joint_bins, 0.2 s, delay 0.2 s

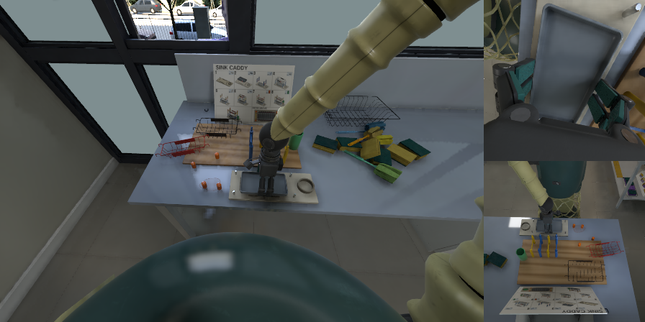R joints 144 5 32 133 -48 -28 -27, 485 -15 34, -4 2 -100, 99 11 -4, 100. Torso joints 480. Camera 126 13 575, 64 11 -76, 16 -99 0

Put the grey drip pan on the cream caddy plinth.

131 121 125 130 125 134 133 200 128
